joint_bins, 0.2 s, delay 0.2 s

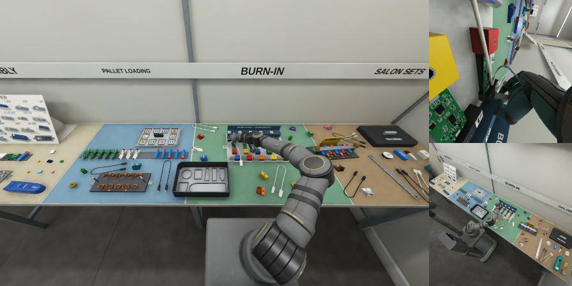R joints 47 76 59 82 11 15 -151, 664 38 41, 78 0 -62, 2 100 3, 0, tips 10 30 89, 15 49 92, 5 38 53. Torso joints 548. Base. Head 0 48. Camera 17 159 699, 67 0 -74, 0 -100 0

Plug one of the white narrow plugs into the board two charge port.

129 128 128 129 128 127 127 0 128 128 128 128 128 128 128 128 128 128 128 128 128 128 128
